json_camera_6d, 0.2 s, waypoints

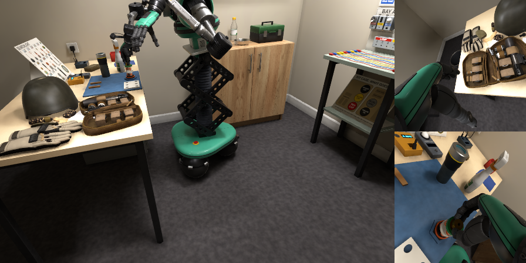R -444 -439 1457, 5 87 49, -61 -36 70, 18, tips 15 29 124, 23 62 125, 7 64 125, -10 43 56, -22 41 51. L -220 -367 989, 5 87 50, 69 -39 61, 96, tips 15 12 123, 21 -106 124, 4 -106 125, -12 -107 122, -28 -104 102. Base. Camera 1207, -5 -86 -51
{"right": {"position": [-0.444, -0.439, 1.457], "rotation": [-0.788, 0.338, -0.515, -0.614, -0.361, 0.702], "gripper": 0.018, "thumb": [0.015, 0.029, 0.124], "index": [0.023, 0.062, 0.125], "middle": [0.007, 0.064, 0.125], "ring": [-0.010, 0.043, 0.056], "little": [-0.022, 0.041, 0.051]}, "left": {"position": [-0.220, -0.367, 0.989], "rotation": [-0.726, -0.310, 0.614, 0.686, -0.393, 0.613], "gripper": 0.096, "thumb": [0.015, 0.012, 0.123], "index": [0.021, -0.106, 0.124], "middle": [0.004, -0.106, 0.125], "ring": [-0.012, -0.107, 0.122], "little": [-0.028, -0.104, 0.102]}, "base": [0.000, 0.000, 0.000]}

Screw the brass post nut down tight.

{"right": {"position": [-0.444, -0.439, 1.456], "rotation": [-0.963, 0.176, -0.206, -0.266, -0.469, 0.842], "gripper": 0.003, "thumb": [0.016, 0.034, 0.123], "index": [0.023, 0.060, 0.124], "middle": [0.006, 0.060, 0.124], "ring": [-0.010, 0.043, 0.055], "little": [-0.022, 0.041, 0.051]}, "left": {"position": [-0.220, -0.368, 0.989], "rotation": [-0.726, -0.311, 0.614, 0.686, -0.393, 0.612], "gripper": 0.096, "thumb": [0.015, 0.012, 0.123], "index": [0.021, -0.106, 0.124], "middle": [0.004, -0.106, 0.125], "ring": [-0.012, -0.107, 0.122], "little": [-0.028, -0.104, 0.102]}, "base": [0.000, 0.000, 0.000]}
